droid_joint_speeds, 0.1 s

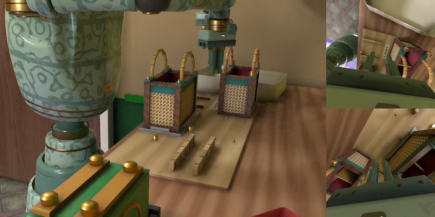R joints 101 -9 -93 67 -120 106 78, 475 109 178, 0 -1 -100, -58 -81 0, 14. L joints 84 75 -66 124 136 -125 6, 389 344 216, 0 0 -100, 100 6 0, 34. Torso joints 308. Base. Camera 753 -988 406, -36 88 -31, 92 39 3

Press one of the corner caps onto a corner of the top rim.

[0.17, -0.11, 0.28, 0.31, -0.11, 0.36, 1.59, 1.00, 0.00, 0.00, 0.00, 0.00, 0.00, 0.00, 0.00, 0.69, 0.000, 0.000, 0.000, 0.00]
